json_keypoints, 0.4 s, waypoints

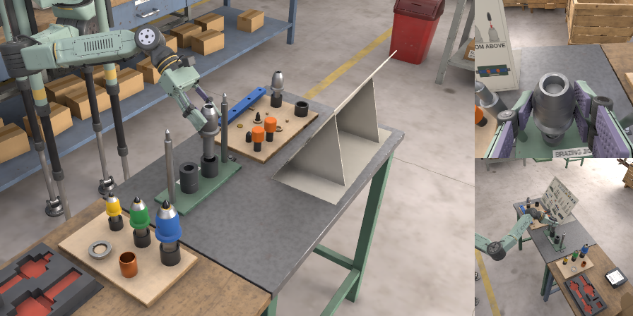R 914 56 988, 79 16 -59, 21 -98 1, 48. Base. Camera 1809 -533 1633, -64 49 -59, 60 80 2
{"arm": {"points": [819.0, 36.7, 1058.2, 907.3, 89.2, 987.6, 921.3, 23.2, 988.4]}, "base": [0.0, 0.0, 0.000]}

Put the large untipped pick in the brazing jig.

{"arm": {"points": [817.6, 36.6, 1051.1, 907.6, 84.2, 981.2, 919.4, 27.3, 981.9]}, "base": [0.1, 0.0, 0.000]}
